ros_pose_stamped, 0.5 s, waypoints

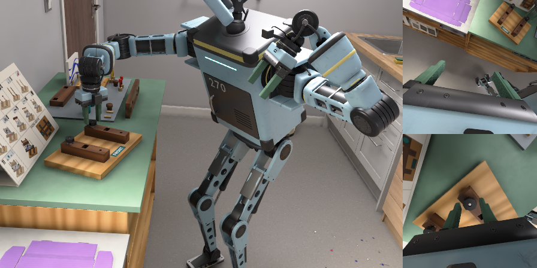R 535 -273 90, 0 -1 -100, -99 -13 0, 42. L 309 321 385, 43 -26 -86, -51 -86 0, 110. Base. Camera 1147 1027 765, -60 -66 -45, -77 64 8
right_pose: {position: {x: 0.5355, y: -0.2726, z: 0.0904}, orientation: {x: 0.753, y: -0.658, z: 0.004, w: 0.001}}
right_gripper: {position: 0.0416}
left_pose: {position: {x: 0.3091, y: 0.3206, z: 0.3849}, orientation: {x: 0.931, y: -0.255, z: 0.252, w: 0.068}}
left_gripper: {position: 0.1100}
base: {forward: 0.0000, left: 0.0000, turn_left: 0.000}

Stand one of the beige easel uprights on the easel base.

right_pose: {position: {x: 0.5065, y: -0.3201, z: 0.1145}, orientation: {x: 0.829, y: -0.559, z: -0.005, w: 0.028}}
right_gripper: {position: 0.0386}
left_pose: {position: {x: 0.3089, y: 0.3206, z: 0.3849}, orientation: {x: 0.931, y: -0.255, z: 0.252, w: 0.068}}
